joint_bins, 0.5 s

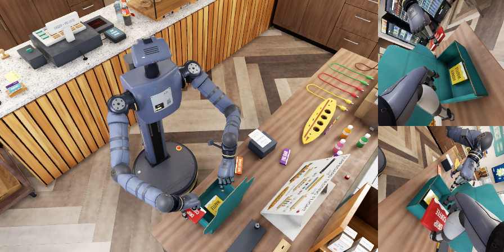R joints 62 29 -36 66 84 -88 -83, 653 -190 157, 32 7 -94, -18 98 1, 48, tips 14 4 124, 15 88 126, 6 45 63, -10 43 56, -22 42 51. L joints 58 19 -47 89 48 -75 -20, 630 35 145, 30 13 -95, -45 89 -1, 68, tips 14 10 123, 15 -102 125, 6 -43 74, -10 -41 64, -21 -39 59. Torso joints 684. Base. Camera 1026 -455 1349, -51 35 -78, 59 81 -2

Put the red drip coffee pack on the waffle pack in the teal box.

127 112 121 129 117 140 141 86 128 128 128 128 128 128 128 128 128 128 128 128 128 128 128 109 176 151 176 91 93 206 181 128 128 128 128 128 128 128 128 128 128 129 129 128 128 128 128 128 128 128
